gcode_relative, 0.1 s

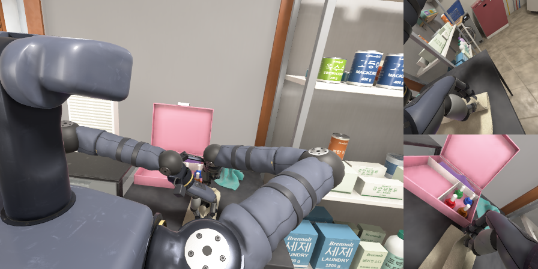R 586 -219 61, 5 0 -100, 100 0 5, 0, tips 16 36 125, 24 52 126, 4 51 124, -11 43 56, -22 41 51. L 394 -219 61, 1 -3 -100, -26 97 -3, 1, tips 15 -40 123, 23 -56 125, 6 -56 125, -10 -43 56, -22 -42 51. Base. Camera -184 -211 545, 94 3 -33, 7 -99 9

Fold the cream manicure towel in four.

T1 G91 G1 X-0.4 Y-8.0 Z5.6 A0.0 B0.0 C0.0 S0.0
T2 G91 G1 X-0.7 Y-7.4 Z6.2 A0.0 B0.0 C0.0 S0.0
